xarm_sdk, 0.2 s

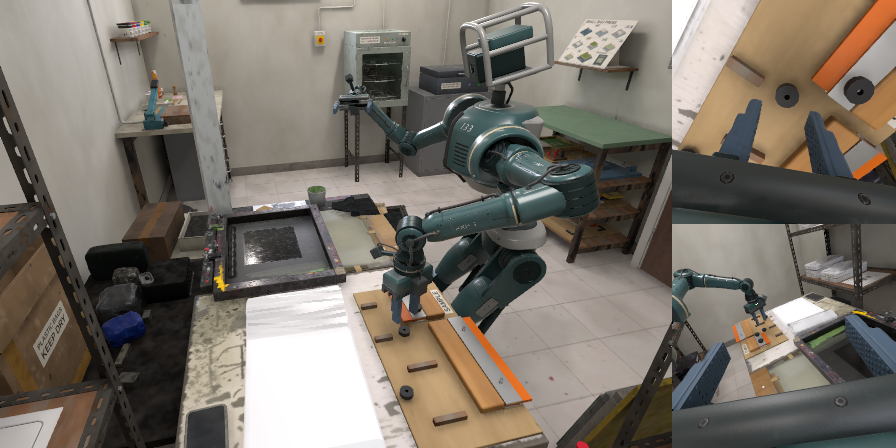R 467 -229 375, 7 100 -7, 100 -8 -5, 110. L 314 514 77, 0 1 -100, -77 -64 -1, 42. Base. Camera 406 1254 701, 7 -88 -47, -100 -7 -2
right.set_servo_cartesian([466.7, -229.0, 374.9, -144.8, -85.1, 50.6])
right.set_gripper_position(850)
left.set_servo_cartesian([314.0, 513.6, 77.2, -179.7, 0.1, -50.0])
left.set_gripper_position(328)
base.move(0.0, 0.0, 0.0)

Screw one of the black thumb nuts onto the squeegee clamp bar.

right.set_servo_cartesian([466.7, -228.9, 374.9, -144.7, -85.1, 50.5])
left.set_servo_cartesian([314.1, 512.7, 67.2, -179.7, 0.1, -50.2])
base.move(-0.1, -0.1, 0.0)
